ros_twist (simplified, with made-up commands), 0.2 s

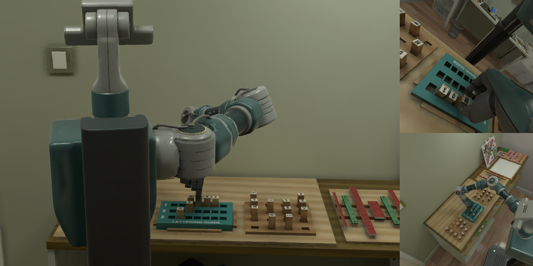R 513 -263 65, -1 0 -100, -98 22 1, 5, tips 15 32 124, 16 60 126, 7 45 62, -10 43 56, -22 42 51. Base. Camera -1240 45 830, 94 -17 -31, -17 -98 0

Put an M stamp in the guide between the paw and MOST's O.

twist: {linear: {x: -0.002, y: -0.001, z: -0.049}, angular: {x: 0.00, y: 0.00, z: 0.00}}
gripper: {position: 0.000}
thumb: {thumb_x: 0.000, thumb_y: 0.000, thumb_z: 0.000}
index: {index_x: 0.000, index_y: 0.000, index_z: 0.000}
middle: {middle_x: 0.000, middle_y: 0.000, middle_z: 0.000}
ring: {ring_x: 0.000, ring_y: 0.000, ring_z: 0.000}
little: {little_x: 0.000, little_y: 0.000, little_z: 0.000}
cmd_vel: {linear: {x: 0.000, y: 0.000}, angular: {z: 0.00}}
